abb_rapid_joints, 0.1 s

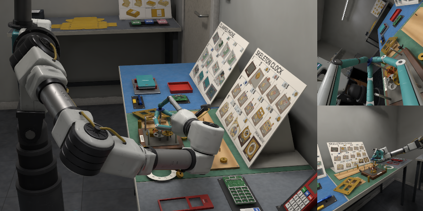R joints 52 69 -71 97 -20 75 -110, 433 -135 125, -25 96 -11, 3 -10 -99, 10, tips 0 -12 200, 10 6 198, -9 5 199. Torso joints 259. Camera 180 -1413 683, 17 91 -38, 98 -19 -1
MoveAbsJ [51.8,69.2,-70.5,96.9,-19.9,74.9,-110.0], vmax, fine, tool0;
g_MoveTo 9.8;
Set_thumb [0.0,-12.4,199.5];
Set_index [9.6,5.5,198.4];
Set_middle [-9.0,5.2,199.0];
Set_torso [258.8];

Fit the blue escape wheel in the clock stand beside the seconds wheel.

MoveAbsJ [51.5,69.1,-70.6,96.5,-19.9,75.0,-110.4], vmax, fine, tool0;
g_MoveTo 0.0;
Set_thumb [0.0,-5.5,197.3];
Set_index [9.3,2.4,197.8];
Set_middle [-7.0,0.3,197.8];
